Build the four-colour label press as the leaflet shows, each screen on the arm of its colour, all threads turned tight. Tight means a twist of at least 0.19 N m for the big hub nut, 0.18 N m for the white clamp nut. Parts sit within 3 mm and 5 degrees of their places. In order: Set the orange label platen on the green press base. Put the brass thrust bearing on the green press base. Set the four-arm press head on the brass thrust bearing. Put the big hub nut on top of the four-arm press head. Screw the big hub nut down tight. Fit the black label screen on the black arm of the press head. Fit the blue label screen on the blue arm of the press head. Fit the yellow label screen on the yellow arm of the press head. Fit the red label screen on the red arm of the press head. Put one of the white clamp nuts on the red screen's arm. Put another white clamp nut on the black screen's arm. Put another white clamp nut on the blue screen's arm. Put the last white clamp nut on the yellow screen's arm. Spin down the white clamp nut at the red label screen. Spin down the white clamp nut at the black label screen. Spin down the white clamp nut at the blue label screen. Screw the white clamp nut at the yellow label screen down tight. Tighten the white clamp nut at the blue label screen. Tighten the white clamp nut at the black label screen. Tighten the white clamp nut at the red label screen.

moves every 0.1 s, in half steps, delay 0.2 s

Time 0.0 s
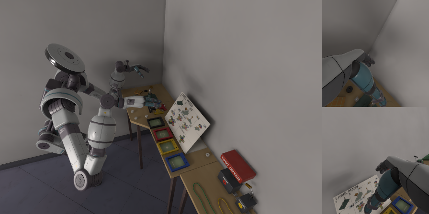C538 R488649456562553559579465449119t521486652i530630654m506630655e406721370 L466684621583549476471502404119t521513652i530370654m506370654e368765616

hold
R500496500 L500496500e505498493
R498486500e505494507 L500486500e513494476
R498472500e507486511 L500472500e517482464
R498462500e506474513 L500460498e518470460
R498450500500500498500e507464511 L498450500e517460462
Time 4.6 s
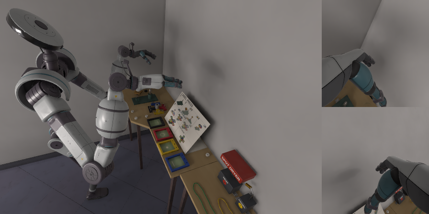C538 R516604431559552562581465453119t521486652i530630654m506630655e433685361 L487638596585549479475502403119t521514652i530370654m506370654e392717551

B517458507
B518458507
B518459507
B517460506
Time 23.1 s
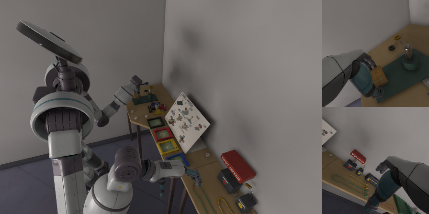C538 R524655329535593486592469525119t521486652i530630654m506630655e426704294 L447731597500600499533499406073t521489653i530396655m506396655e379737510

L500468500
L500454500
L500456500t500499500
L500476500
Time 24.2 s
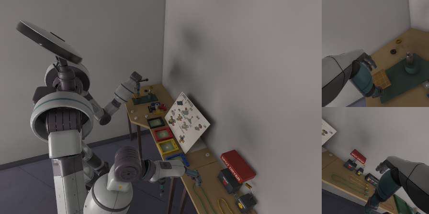C538 R524655329535593486592469525119t521486652i530630654m506630655e426704294 L447722597500600500533499406072t521488653i530395655m506396655e382735514

Lt500520499i493483499m502543455
Lt500518498i494484497m503531452
hold
hold
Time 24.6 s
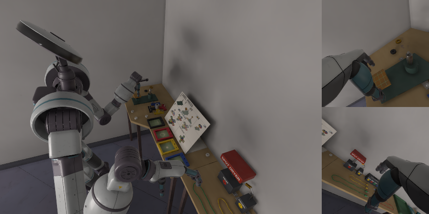C538 R524655329535593486592469525119t521486652i530630654m506630655e426704294 L447722597500600500533499406080t521509653i523376654m508443610e382735514

Lm500501493
Lm500500494
hold
hold
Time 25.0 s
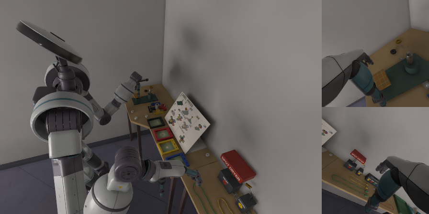C538 R524655329535593486592469525119t521486652i530630654m506630655e426704294 L447722597500600500533499406085t521514652i522371653m509446594e382735513

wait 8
L510492519505510497500t500495501i500508502
L521484540511522494500t500491501i500511502
L529486555519528490500t500489501i500513501
L532492560522530487500t500489500i500511500
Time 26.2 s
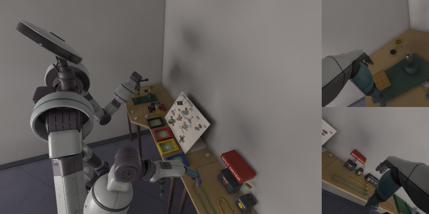C538 R524655329535593486592469525119t521486652i530630654m506630655e426704294 L449721600502600503527502404076t522508653i522378654m509446593e381734516

L532498563525530487500t500490500i500510500e452500521
L531500565525532490500t500490500i500510500
L532506566524534492500t500490500i500510495
L537506570524534492500t500490495i501510488
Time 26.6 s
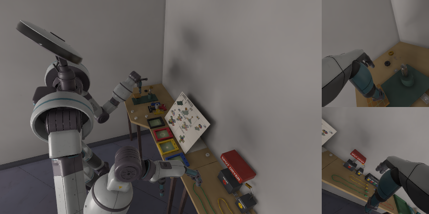C538 R524655329535593486592469525119t521486652i530630654m506630655e426704294 L456720614510598517506517402055t522495653i522392655m509446593e373734521

L540510576521536495500t501489488i502509484
L543512581516536501500t502490484i501503492
L543512584510538506500t501495489i501503492e475460579
L545516585503538511500t501495492i501503496e485450589
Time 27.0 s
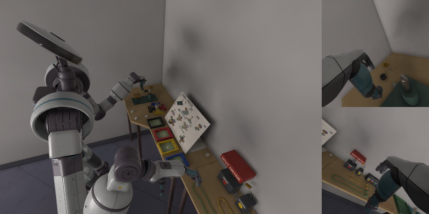C538 R524655329535593486592469525119t521486652i530630654m506630655e426704294 L463721627517595527486529405036t523481645i524405640m509446593e365730530

L542520583497538513500t501493494i499500507m500500499e498444592
L541522577490536515500t500500499i499499503m499500500e514440590
L538526571485534516500t499502502i500501498m500500501e523436585
L538526569484532518500t500497502i502508493m500500498
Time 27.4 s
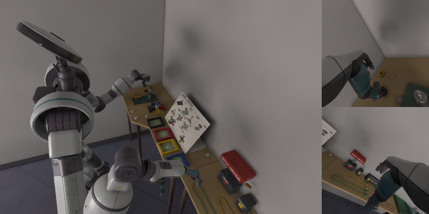C538 R524655329535593486592469525119t521486652i530630654m506630655e426704294 L471724644514596523459527413027t524474633i523406642m509446592e365719548

L533536562483530517500t501489499i502513494m501501496
L529544555481530515500t501486497i502513495
L521552543482530511500t500504498i499494500m500500502
L514550529485526508500
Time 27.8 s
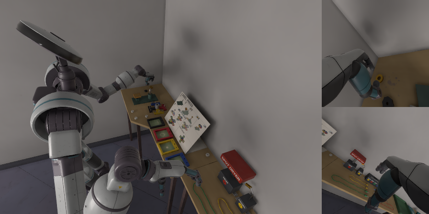C538 R524655329535593486592469525119t521486652i530630654m506630655e426704294 L478731656505599509438510422017t524469635i526417634m509446590e374706563

L505536512490516505500
L502514504
hold
hold
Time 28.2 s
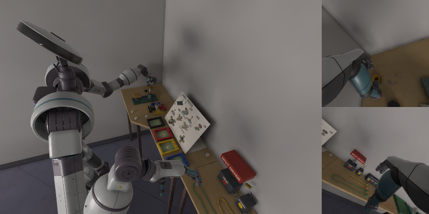C538 R524655329535593486592469525119t521486652i530630654m506630655e426704294 L480740662500600499427499432027t524475633i525409635m509446592e379700567

hold
hold
L495524514
L490546526503502500500
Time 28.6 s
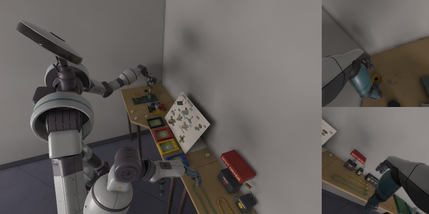C538 R524655329535593486592469525119t521486652i530630654m506630655e426704294 L480739661500600500427500432027t524475633i525408635m509446592e379700567

L491554522
L496542510
L500528503
L500520500
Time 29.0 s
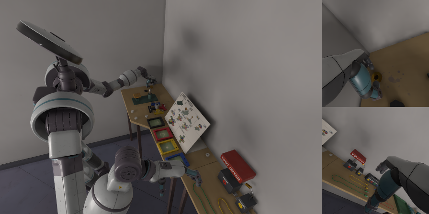C538 R524655329535593486592469525119t521486652i530630654m506630655e426704294 L479749665500600500427500432027t524475633i525408635m509446592e380700567

L499512499
L499510499
L499510499499500501500i500500501
hold
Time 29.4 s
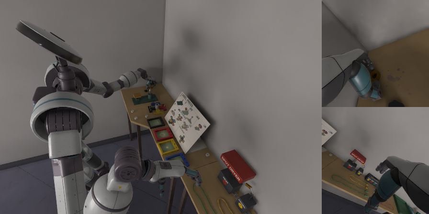C538 R523655329535593486592469525119t521486652i530630654m506630655e426704294 L479750665501600501427501432028t524475633i525408634m509446592e380701566

Li500500502
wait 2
L497508497
hold
L497508497i500500502
hold
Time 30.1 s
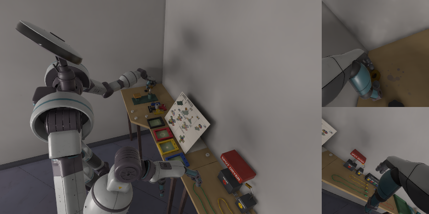C538 R523655329535593486592469525119t521486652i530630654m506630655e426704294 L479750665501600501427501432028t524475633i525408635m509446592e380701566

hold
hold
Li500501501
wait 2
Lt500496500i500503500
Lt500495500i500505500
hold
Lt500497500i500505500
Li500505501
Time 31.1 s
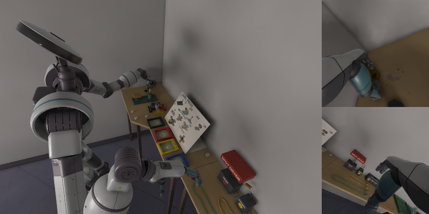C538 R524655329535593486592469525119t521486652i530630654m506630655e426704294 L479750665501600501427501432023t524471633i525410635m509446592e380701566

Lt500498500
Lt500500499i500502500
Lt501494497i501507497m500500497
Lt501488496i502513495m500501496
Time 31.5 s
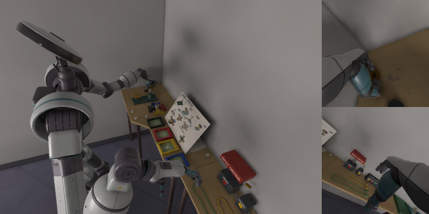C538 R524655329535593486592469525119t521486652i530630654m506630655e426704294 L479750665501600501427501432020t524470633i525414635m509446592e380701566

Lt501486495i502514495m500500496
L499502499t502484495i503515495m500500496
L499496499m500500496
L500490497m500500496
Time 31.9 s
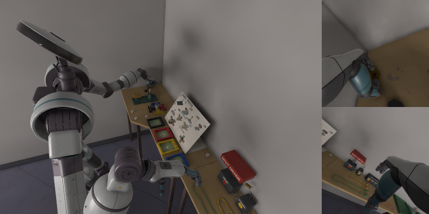C538 R524655329535593486592469525119t521486652i530630654m506630655e426704294 L479750665500600501427501432018t524469633i526415634m509446588e380701566

L501484496m500500496
L501478496
L502476494m500500496
L502476494
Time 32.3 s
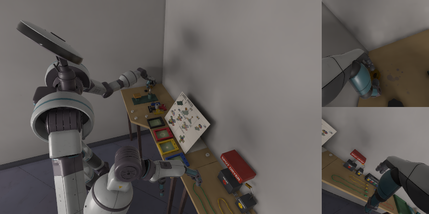C538 R524655329535593486592469525119t521486652i530630654m506630655e426704294 L479748664500600501427500432017t524469634i527416634m509446583e379701566

L502478494
L501482496m500498499
hold
hold
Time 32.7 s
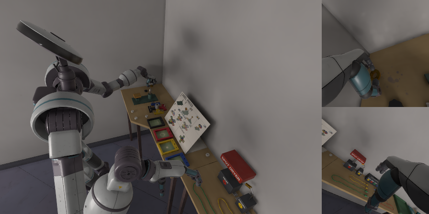C538 R524655329535593486592469525119t521486652i530630654m506630655e426704294 L479743663500600501427500432018t524469634i527415634m509446579e379700567

hold
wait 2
L498476496504500496500
L500448492511500491500
L498424482519500485500
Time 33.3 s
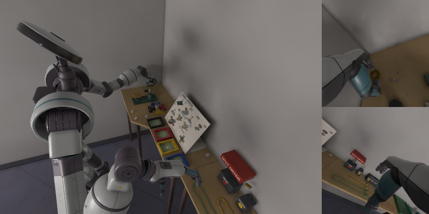C538 R524655329535593486592469525119t521486652i530630654m506630655e426704294 L479741663501600501427502432018t524469634i527415634m509444579e378701567

L494416468524498482500
L493414451526500480500
L495418437526500480500
L497430422519500485500
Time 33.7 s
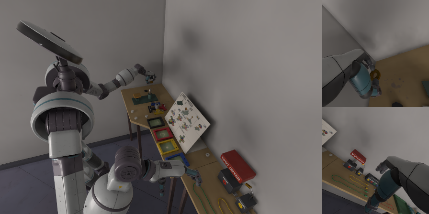C538 R524655329535593486592469525119t521486652i530630654m506630655e426704294 L479724657513598518428521434018t524469634i527415634m509444579e366706563

L498442412511500491500
L500452406501500499500
L501466402492500506500
L503478401482500511500
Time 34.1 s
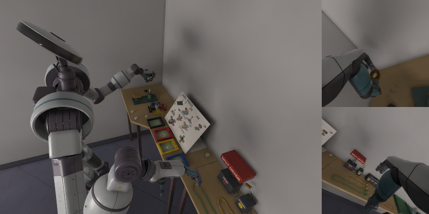C538 R524655329535593486592469525119t521486652i530630654m506630655e426704294 L479711640520594527430533436018t524469634i527416634m509444579e359713555

L503490401474500517500
L503508404470500522500
L503520412470500522500
L503532433474500517500
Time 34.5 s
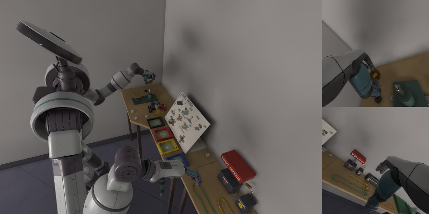C538 R524655329535593486592469525119t521486652i530630654m506630655e426704294 L479709620510599513428516432018t524469634i527416634m509444579e362714554

L502536459481500512500
L500528482
L501512493495500503500t503484494m500500499
hold
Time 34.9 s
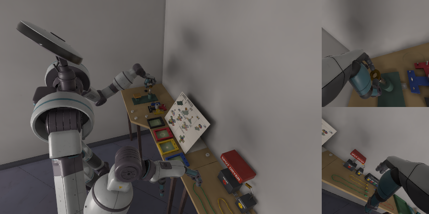C538 R524655329535593486592469525119t521486652i530630654m506630655e426704294 L480716609502600500427501431018t524469634i527415634m509444579e366715553

hold
hold
L497508500
L496516499499502501500
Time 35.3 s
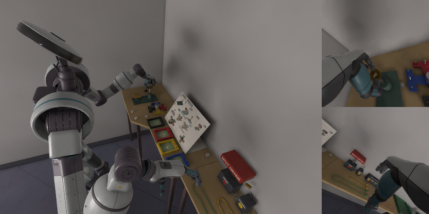C538 R524655329535593486592469525119t521486652i530630654m506630655e426704294 L480716609501600499427500431018t525469634i527416634m509444578e366715553

L496520499
L500516500e501508490
L500512500
hold
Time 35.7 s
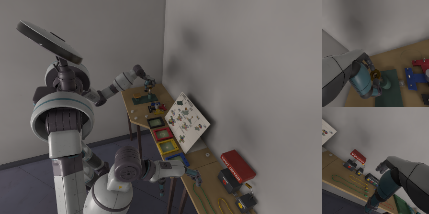C538 R523655329535593486592469525119t521486652i530630654m506630655e426704294 L479720609501600498427499432018t525469634i527416634m509444578e365716552

hold
hold
hold
L499506501
L500512503501498499500
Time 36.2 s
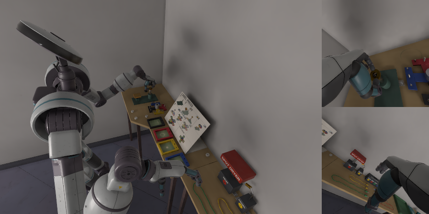C538 R524655329535593486592469525119t521486652i530630654m506630655e426704294 L479720609501600498427499432018t525469634i527416634m509444578e365717551

hold
L500504500
hold
hold
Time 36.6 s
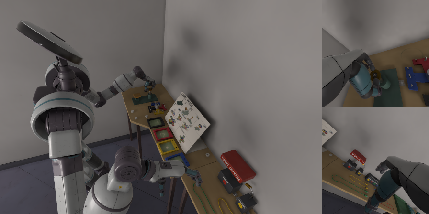C538 R524655329535593486592469525119t521486652i530630654m506630655e426704294 L479721609501600499427500431018t526469634i527416634m509444578e365717551

hold
L500516500
L500530500
L500540500
L500538500
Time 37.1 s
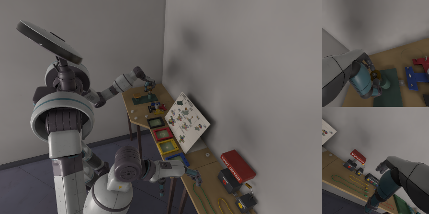C538 R524655329535593486592469525119t521486652i530630654m506630655e426704294 L479725609501600499427500431018t526469634i527416635m509444578e364718549

L500540500
L500538500
L500530500
L500528497
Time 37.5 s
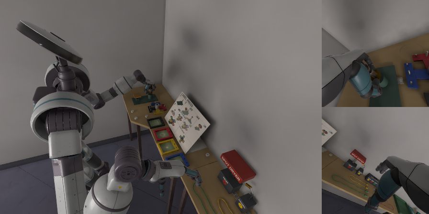C538 R523655329535593486592469525119t521486652i530630654m506630655e426704294 L479732610502600498427500431019t527469634i527416635m509444577e362720547

hold
L501506499
hold
hold
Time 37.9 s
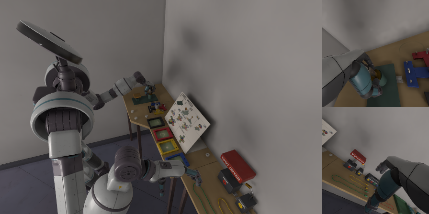C538 R523655329535593486592469525119t521486652i530630654m506630655e426704294 L479735609502600498427500431018t527469634i527416635m509444578e362721546

hold
Lt500492497i500508498
Lt500500501i500501500
Lt500501500i500499500
hold
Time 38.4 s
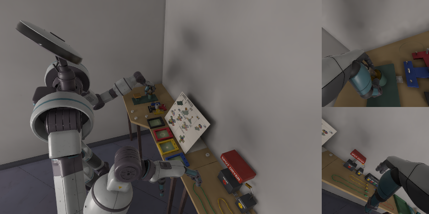C538 R523655329535593486592469525119t521486652i530630654m506630655e426704294 L479735609502600498427500431019t526469633i526416635m509444578e362721546

Lt500502500i500499500
Li500499500
Lt501506502i500495500
Lt501506501i500495500
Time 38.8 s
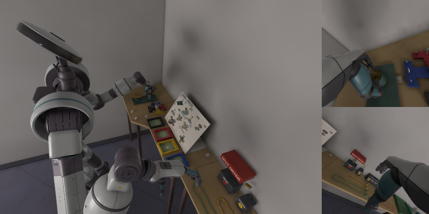C538 R523655329535593486592469525119t521486652i530630654m506630655e426704294 L479735609502600498427500431021t526470633i526414635m509444578e362721546

Lt500503500
Lt500500499i500499500
L501492499i500501500
L500478500
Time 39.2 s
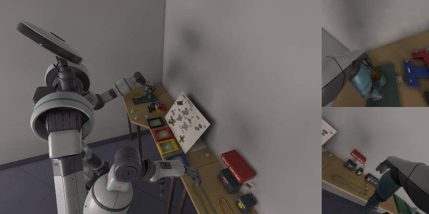C538 R523655329535593486592469525119t521486652i530630654m506630655e426704294 L479735609502600498427500431029t527476634i526409635m509444578e362721546

L500456500
L501434499
L501420499
L500418500t498499500i499500500m500501506
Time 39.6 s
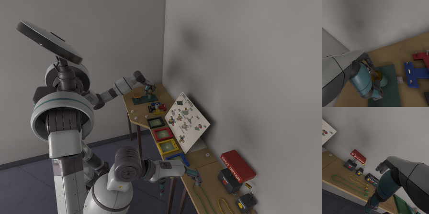C538 R524655329535593486592469525119t521486652i530630654m506630655e426704294 L479730609502600499427500431028t527475634i526410635m509444578e363719548

L501436501m500501507
L501466501i499499500m500500507
Lt499500499m500500507
Lm500500507
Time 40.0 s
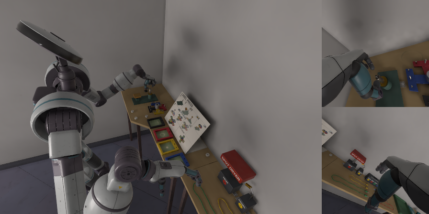C538 R524655329535593486592469525119t521486652i530630654m506630655e426704294 L479715609502600499427500431026t525474634i525410635m509445584e366715553

hold
Lm500500503
hold
hold
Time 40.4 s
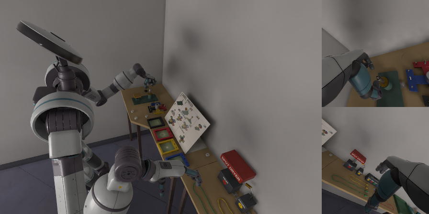C538 R524655329535593486592469525119t521486652i530630654m506630655e426704294 L479715609501600499427500431027t524474633i525409635m509445593e366715553

Lt500500501i500499502m500500501
Lt500506510i500491512m499499514
Lt501520519i502476519m498488538
Lt499531517i505468514m499454555
Lt498529508i508475505m501429543
Lt497518501i507488500m502440520
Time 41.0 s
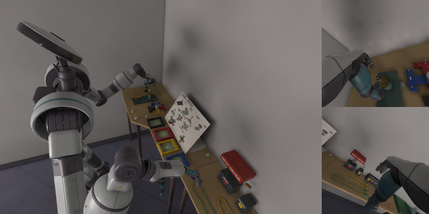C538 R524655329535593486592469525119t521486652i530630654m506630655e426704294 L479715609501600499427500431053t525488649i526389653m507440623e366715553

Li504496499m502472501
Lt499503499m501490499
hold
hold
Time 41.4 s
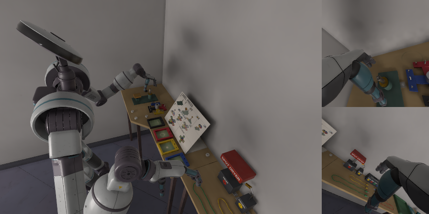C538 R524655329535593486592469525119t521486652i530630654m506630655e426704294 L479715609501600499427500431119t522512652i533373654m509373654e366715553

hold
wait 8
L508500475505498494500t500494501i500498499m500501500
L520500448512496487500t500491501i500502499m500505500
L532504416517494481500t500489501i500504499m500508500
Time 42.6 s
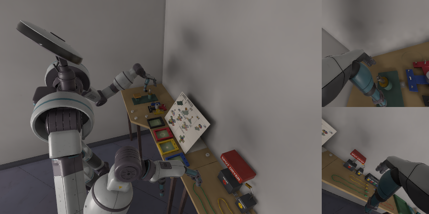C538 R524655329535593486592469525119t521486652i530630654m506630655e426704294 L480715608503600500428502431119t522512652i533375655m509370654e366716552

L538504400520494478500t500489500i500507499m500510500
L543510391514492481500t500489500i501509499m500510500
L545514393508492488500t499490500i501510500m500511500
L546522397500492497500t499490500i500510500m500511500
